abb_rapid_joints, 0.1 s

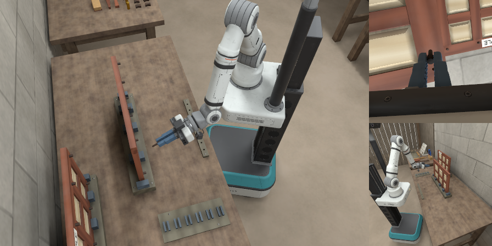R joints -69 27 130 41 -56 -9, 376 490 270, 79 55 -27, -54 84 10, 9. Torso joints 551. Base. Camera 177 1111 1334, 9 -56 -82, -99 -16 0
MoveAbsJ [-69.2,27.4,130.2,41.0,-56.3,-8.8], vmax, fine, tool0;
g_MoveTo 9.0;
Set_torso [551.3];
Set_base [0.0,0.0,0.0];

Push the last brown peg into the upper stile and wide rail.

MoveAbsJ [-70.2,31.7,124.2,46.1,-67.5,-15.4], vmax, fine, tool0;
g_MoveTo 0.0;
